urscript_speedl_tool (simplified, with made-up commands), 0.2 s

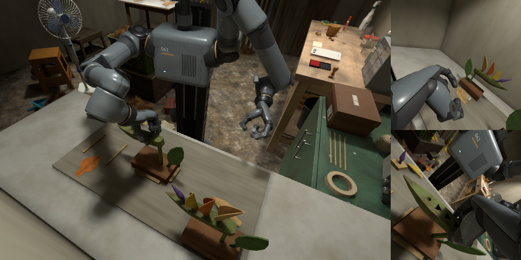R -135 500 459, 26 96 -12, 42 1 91, 29, tips 17 21 124, 25 67 124, 6 66 124, -14 43 56. L 203 487 471, -72 51 -46, -55 -2 84, 14, tips 17 -25 108, 26 -67 109, 6 -44 75, -13 -40 66. Base. Camera 691, 3 71 70, 100 -4 0

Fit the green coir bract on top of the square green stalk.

right: speedl(in_tool([0.008, -0.002, -0.002, 0.01, -0.01, 0.01]), a=5)
right: rq_move(219)
right: set_thumb([0.000, 0.000, 0.000])
right: set_index([0.000, 0.000, 0.000])
right: set_middle([0.000, 0.000, 0.000])
right: set_ring([0.000, 0.000, 0.000])
left: speedl(in_tool([0.004, -0.001, 0.010, 0.00, 0.00, 0.00]), a=5)
left: rq_move(218)
left: set_thumb([0.000, 0.000, 0.000])
left: set_index([0.000, 0.000, 0.000])
left: set_middle([0.000, 0.000, 0.000])
left: set_ring([0.000, 0.000, 0.000])
set_base([0.000, 0.000, 0.00])
